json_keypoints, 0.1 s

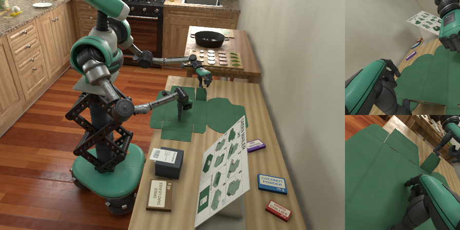R 489 -51 12, 2 1 -100, 20 98 1, 75, tips 15 -15 121, 15 105 124, 6 44 74, -10 40 66, -22 39 60. L 617 143 91, 29 -44 -85, -45 72 -53, 36, tips 14 -11 109, 15 -80 111, 6 -44 74, -10 -40 66, -21 -39 60. Base. Camera 518 -1401 935, -5 82 -57, 99 10 5
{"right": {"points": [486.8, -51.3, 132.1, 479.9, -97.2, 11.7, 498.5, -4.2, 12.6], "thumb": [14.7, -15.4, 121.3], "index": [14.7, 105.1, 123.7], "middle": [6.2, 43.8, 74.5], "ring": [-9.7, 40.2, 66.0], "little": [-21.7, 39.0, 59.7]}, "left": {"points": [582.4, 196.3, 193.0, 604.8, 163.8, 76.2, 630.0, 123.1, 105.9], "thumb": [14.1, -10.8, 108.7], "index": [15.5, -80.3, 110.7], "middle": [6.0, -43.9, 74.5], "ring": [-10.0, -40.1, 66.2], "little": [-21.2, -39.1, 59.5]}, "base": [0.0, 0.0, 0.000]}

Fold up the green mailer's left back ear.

{"right": {"points": [488.1, -52.9, 118.5, 481.1, -92.6, -1.3, 496.6, -14.4, -1.6], "thumb": [13.8, -7.3, 123.3], "index": [16.6, 91.7, 127.4], "middle": [6.2, 44.0, 74.2], "ring": [-9.2, 40.3, 66.1], "little": [-21.3, 38.5, 59.4]}, "left": {"points": [584.4, 169.0, 175.4, 604.9, 137.7, 57.1, 633.2, 92.5, 90.7], "thumb": [16.0, -4.0, 112.1], "index": [15.5, -80.8, 110.8], "middle": [6.1, -44.1, 74.2], "ring": [-10.0, -40.1, 66.6], "little": [-20.9, -39.1, 59.5]}}
